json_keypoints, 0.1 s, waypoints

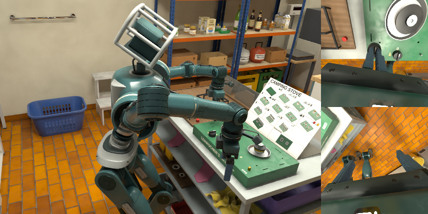R 389 -304 1036, 0 0 -100, 0 -100 0, 110. L 382 253 979, 0 0 -100, 29 -96 0, 7. Base. Camera 232 -1126 1662, -9 89 -45, 99 12 4
{"right": {"points": [388.7, -303.5, 1156.3, 388.7, -238.6, 1036.3, 388.7, -368.6, 1036.4]}, "left": {"points": [381.6, 253.1, 1098.6, 385.5, 240.3, 978.6, 377.7, 266.0, 978.6]}, "base": [0.0, 0.0, 0.000]}

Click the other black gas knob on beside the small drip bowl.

{"right": {"points": [388.8, -304.0, 1156.1, 388.9, -239.0, 1036.1, 388.8, -369.0, 1036.1]}, "left": {"points": [409.6, 179.2, 1099.0, 413.0, 169.1, 979.1, 407.4, 188.3, 979.0]}, "base": [-0.1, 0.2, 0.000]}
